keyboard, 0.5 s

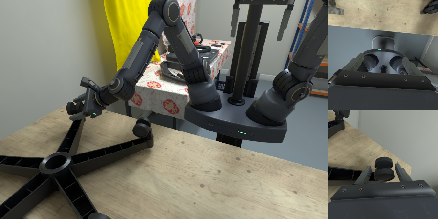R -343 375 624, -88 44 16, -7 -46 89, 68. L 256 102 570, 0 100 0, -90 0 43, 110. Camera 463, -1 52 85, 100 1 0

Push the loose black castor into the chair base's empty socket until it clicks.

R> d50 r55 s14
